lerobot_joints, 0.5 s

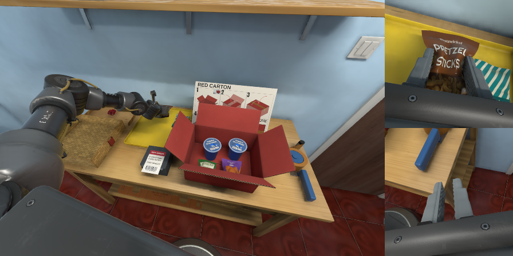R joints 39 100 -78 111 -4 16 -111, 422 -508 143, 63 46 -62, 59 -81 0, 14. L joints 86 46 -122 81 -15 -34 -55, 733 430 93, 79 15 -60, 18 -98 0, 43. Torso joints 757. Base. Head 20 46. Camera 125 27 654, 66 23 -72, 34 -94 0
{"right_j1.pos": 39.2, "right_j2.pos": 99.6, "right_j3.pos": -78.1, "right_j4.pos": 111.5, "right_j5.pos": -3.8, "right_j6.pos": 15.7, "right_j7.pos": -111.0, "right_grip.pos": 13, "left_j1.pos": 86.0, "left_j2.pos": 45.7, "left_j3.pos": -121.6, "left_j4.pos": 80.7, "left_j5.pos": -14.5, "left_j6.pos": -34.0, "left_j7.pos": -55.2, "left_grip.pos": 40, "t1.pos": 756.6, "forward.pos": 0.0, "left.pos": 0.0, "turn_left.pos": 0.0, "pan.pos": 19.6, "tilt.pos": 45.9}

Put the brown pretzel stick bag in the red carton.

{"right_j1.pos": 39.2, "right_j2.pos": 99.6, "right_j3.pos": -78.0, "right_j4.pos": 111.5, "right_j5.pos": -3.8, "right_j6.pos": 15.7, "right_j7.pos": -111.0, "right_grip.pos": 13, "left_j1.pos": 86.4, "left_j2.pos": 45.8, "left_j3.pos": -121.3, "left_j4.pos": 81.0, "left_j5.pos": -15.3, "left_j6.pos": -34.0, "left_j7.pos": -55.1, "left_grip.pos": 39, "t1.pos": 756.6, "forward.pos": 0.0, "left.pos": 0.0, "turn_left.pos": 0.0, "pan.pos": 19.5, "tilt.pos": 45.8}
